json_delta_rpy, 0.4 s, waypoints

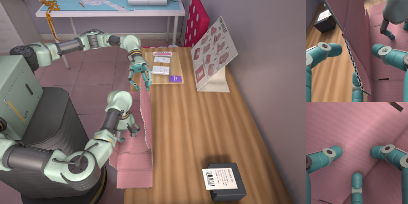R 494 -50 807, 2 0 -100, -100 3 -2, 48, tips 0 -33 147, 27 15 146, -28 16 146. L 585 103 969, 22 -88 -42, -97 -25 1, 49, tips 0 33 147, 29 -17 146, -28 -15 146. Base. Camera 581 -545 1586, 5 66 -75, 100 -6 1

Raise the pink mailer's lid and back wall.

{"right": {"position": {"x": 0.4, "y": -0.3, "z": -14.0}, "rotation": {"roll": -0.2, "pitch": 0.3, "yaw": 0.3}, "grip": 0.40, "thumb": {"thumb_x": 0.0, "thumb_y": -2.7, "thumb_z": 1.0}, "index": {"index_x": 7.0, "index_y": 3.0, "index_z": 3.0}, "middle": {"middle_x": -2.6, "middle_y": -1.5, "middle_z": 0.8}}, "left": {"position": {"x": 59.9, "y": -3.5, "z": 0.0}, "rotation": {"roll": -3.3, "pitch": 17.9, "yaw": 14.4}, "grip": 0.34, "thumb": {"thumb_x": 0.0, "thumb_y": 0.1, "thumb_z": -0.4}, "index": {"index_x": -0.4, "index_y": 0.1, "index_z": 0.2}, "middle": {"middle_x": 2.2, "middle_y": 2.0, "middle_z": -0.7}}, "base": {"forward": -0.1, "left": 0.2, "turn_left": 0.0}}
